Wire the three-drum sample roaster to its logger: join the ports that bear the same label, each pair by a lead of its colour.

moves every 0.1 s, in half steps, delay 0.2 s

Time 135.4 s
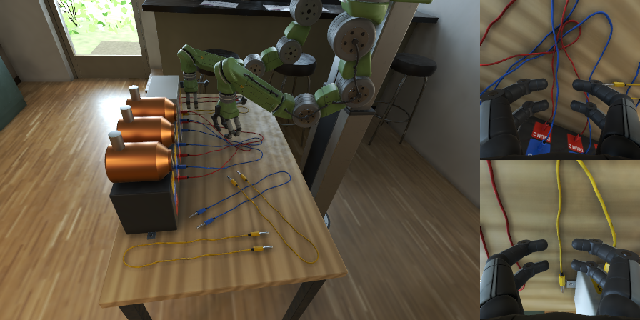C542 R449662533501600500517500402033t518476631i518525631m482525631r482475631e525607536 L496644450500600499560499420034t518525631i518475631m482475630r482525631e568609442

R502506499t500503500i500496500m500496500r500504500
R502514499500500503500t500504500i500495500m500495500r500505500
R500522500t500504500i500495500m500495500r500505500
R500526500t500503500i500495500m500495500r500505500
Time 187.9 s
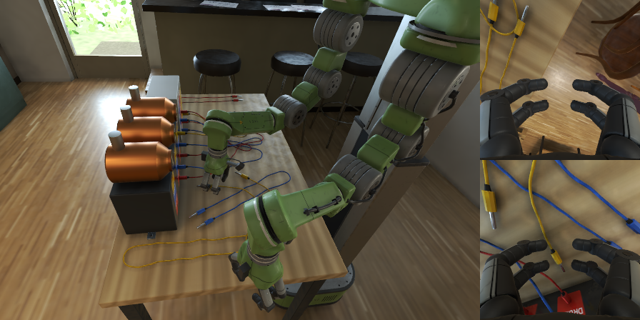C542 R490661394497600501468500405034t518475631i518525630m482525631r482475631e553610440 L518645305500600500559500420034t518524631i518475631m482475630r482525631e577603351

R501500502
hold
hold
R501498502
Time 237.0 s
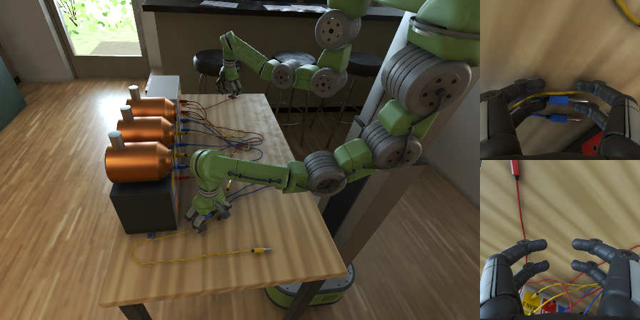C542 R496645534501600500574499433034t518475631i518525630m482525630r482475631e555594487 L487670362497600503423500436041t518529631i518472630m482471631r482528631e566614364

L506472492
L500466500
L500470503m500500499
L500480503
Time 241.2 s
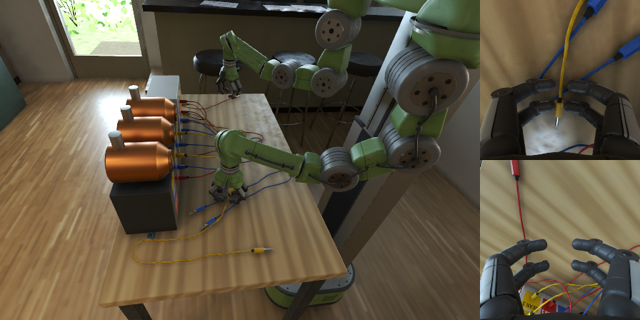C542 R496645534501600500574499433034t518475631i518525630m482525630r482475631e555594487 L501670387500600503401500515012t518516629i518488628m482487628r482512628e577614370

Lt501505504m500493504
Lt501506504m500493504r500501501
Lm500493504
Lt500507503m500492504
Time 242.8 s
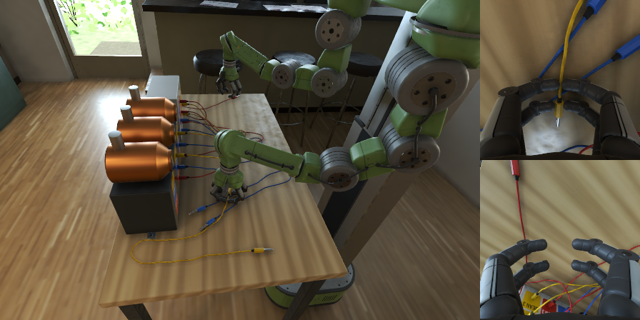C542 R496645534501600500574499433034t518475631i518525630m482525630r482475631e555595487 L501670387500600503401500515001t519509631i518492631m482485629r482514631e576614370

Lt500492495i500513492m500511495r500487493
Lt500484488i500524481m500523486r500475483
Lt500479482i500530472m500529478r500470475
Lr500472477
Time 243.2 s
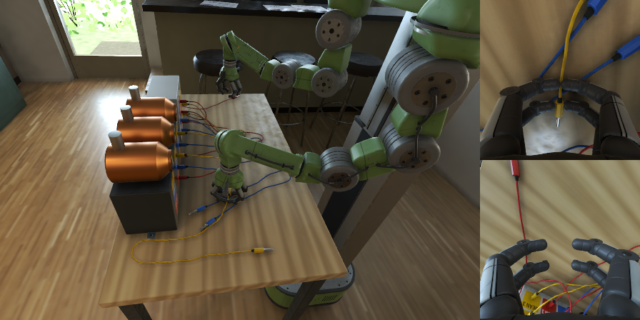C542 R496645534501600500574499433034t518475631i518525630m482525630r482475631e555595487 L501670387500600503401500515000t519508630i518494630m482487628r482511629e577614370

Lt499481485i500528475m500529479r500472478
hold
hold
hold
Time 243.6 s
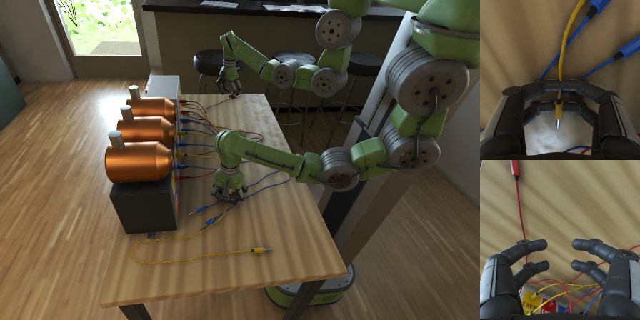C542 R496645534501600500574499433034t518475631i518525630m482525630r482475631e555594487 L502670387501600503401500515000t519505628i518496628m482487628r482510628e577614370

hold
hold
hold
hold
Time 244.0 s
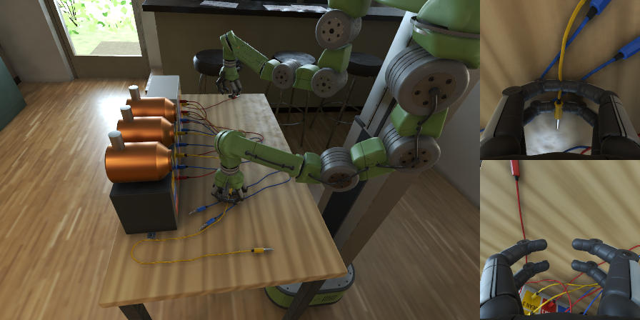C542 R496645534501600500574499433034t518475631i518525630m482525630r482475631e555594487 L502670387501600503401500515000t518505629i518496629m482487628r482510628e577614370

hold
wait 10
L502496496
L503486497
L502476499
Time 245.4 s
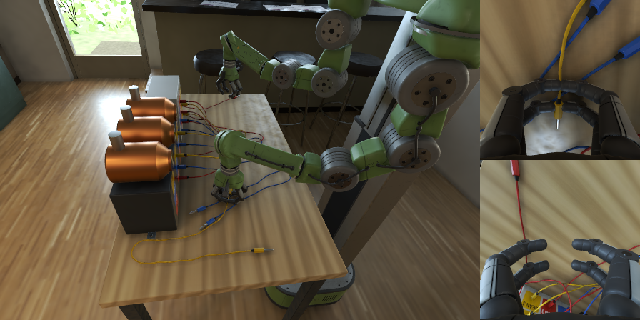C542 R496645534501600500574499433034t518475631i518525630m482525630r482475631e555595487 L502670387501600503401500515000t518505629i518496629m482487628r482510628e577614370

L502472499i500528475
L502478499
L503488497
L502494499
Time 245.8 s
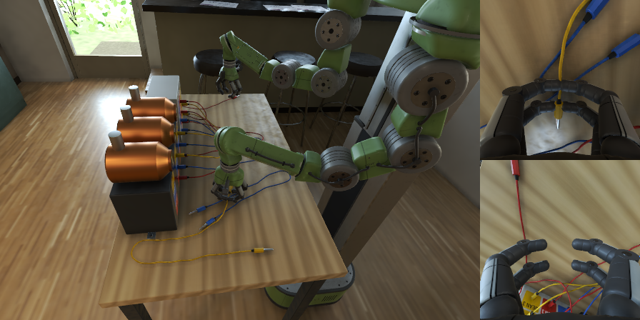C542 R496645534501600500574499433034t518475631i518525630m482525630r482475631e555594487 L501667387501600503401500515000t518505629i518496629m482487628r482510628e577613370

hold
hold
hold
hold
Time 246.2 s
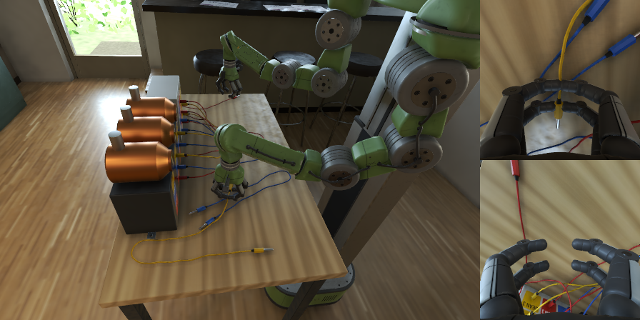C542 R496645534501600500574499433034t518475631i518525630m482525630r482475631e555594487 L502665387501600503401500515000t518505629i518496629m482487628r482510628e576612370

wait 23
L503498497
L504492489
L506484479
L507470457
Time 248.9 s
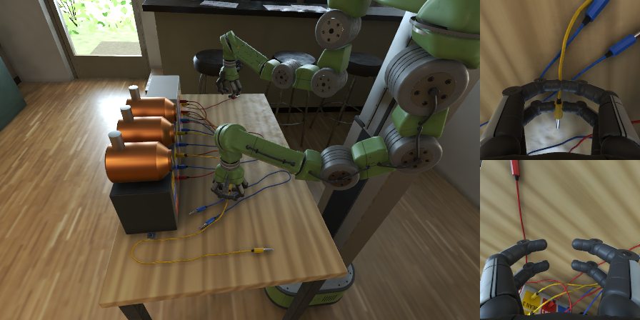C542 R496645534501600500574499433034t518475631i518525630m482525630r482475631e555594487 L502665386501600503401500515000t518505629i518496629m482487628r482510628e577612370

L506460437500502500500
L496458416500506500500
L483462404500508500500
L474470396500510500500
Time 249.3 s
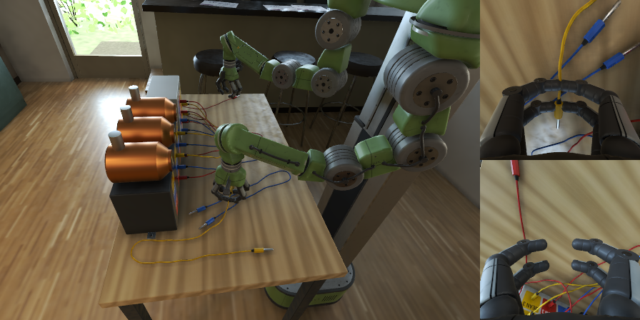C542 R496645534501600500574499433034t518475631i518525630m482525630r482475631e555594487 L502660379500600503401500515000t518505629i518496629m482487628r482510628e578610368

L468476396500510500500
L472478394499512498500
L482478394499512498500
L497478392498512501500
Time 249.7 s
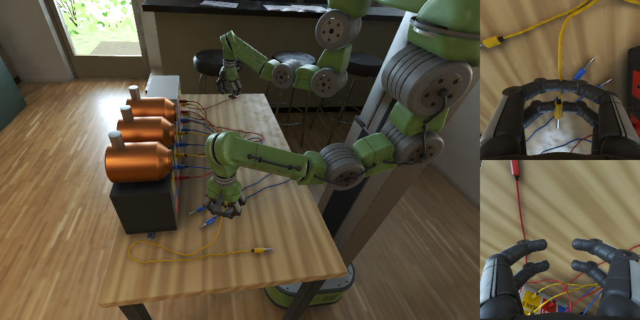C542 R496645534501600500574499433034t518475631i518525630m482525630r482475631e555594487 L497653358501600504402500522000t518505629i518496629m482487628r482510628e572605363

L508480393498512501500
L519480396498512501500
L523482404498512501500
L521486426498508501500
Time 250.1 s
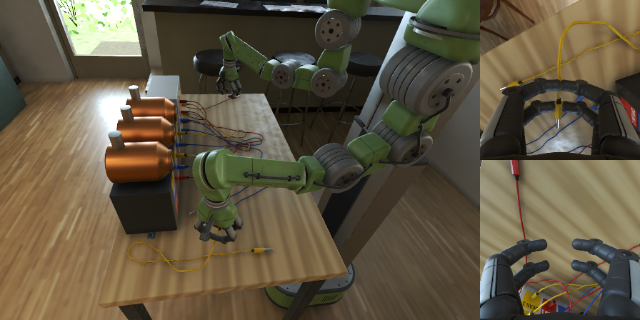C542 R496645534501600500574499433034t518475631i518525630m482525630r482475631e555594487 L496649333502600504405500532000t518505629i518496629m482487628r482510628e567599355

L515490453500506500500
L510496475
L505496488
L503498495497500500500
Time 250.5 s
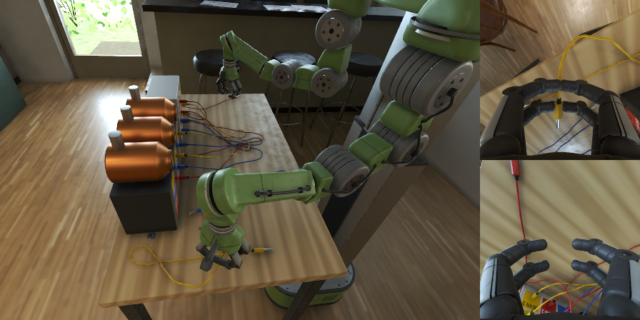C542 R496645534501600500574500433034t518475631i518525630m482525630r482475631e555594487 L499646321501600504407500537000t518505629i518496629m482487628r482510628e567598351

hold
hold
hold
hold
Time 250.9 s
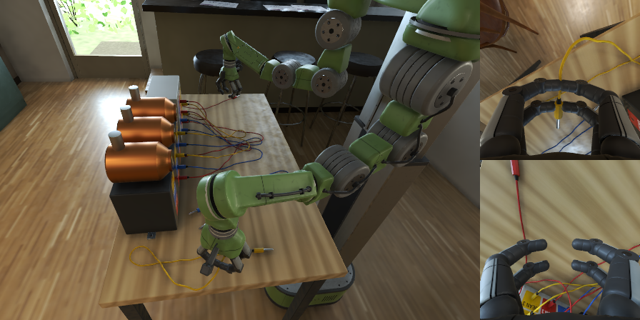C542 R496645534501600500574499433034t518475631i518525630m482525630r482475631e555594487 L500646319502600503407500537000t518505629i518496629m482487628r482510628e567597351

hold
hold
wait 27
Lt500481484i500530474m500529479
hold
